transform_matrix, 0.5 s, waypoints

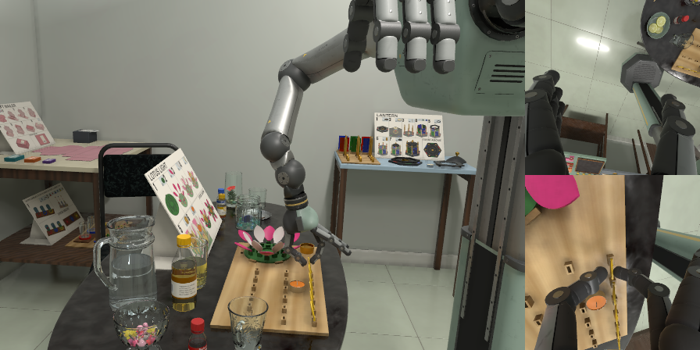R 256 -255 58, -25 5 -97, -95 20 26, 6, tips 0 -16 143, 23 100 132, 0 8 144, -23 102 130. L 376 414 550, 0 0 -100, 0 -100 0, 126, tips 0 76 145, 23 -74 147, 0 -74 147, -23 -74 147. Base. Camera 537 823 530, -14 -97 -22, -99 13 3
right matrix: -0.210 -0.945 -0.249 0.256 -0.978 0.204 0.053 -0.255 0.000 0.255 -0.967 0.058; gripper: 0.006; thumb: 0.000 -0.016 0.143; index: 0.023 0.100 0.132; middle: 0.000 0.008 0.144; ring: -0.023 0.102 0.130
left matrix: 1.000 0.000 -0.002 0.376 0.000 -1.000 -0.001 0.414 -0.002 0.001 -1.000 0.550; gripper: 0.126; thumb: 0.000 0.076 0.145; index: 0.023 -0.074 0.147; middle: 0.000 -0.074 0.147; ring: -0.023 -0.074 0.147
base: 0.000 0.000 0.000

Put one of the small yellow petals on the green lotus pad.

right matrix: -0.211 -0.945 -0.249 0.256 -0.978 0.204 0.053 -0.255 0.000 0.255 -0.967 0.058; gripper: 0.007; thumb: 0.000 -0.014 0.145; index: 0.023 0.103 0.129; middle: 0.000 0.008 0.147; ring: -0.023 0.103 0.129
left matrix: 1.000 0.000 -0.001 0.376 0.000 -1.000 -0.001 0.414 -0.001 0.001 -1.000 0.550
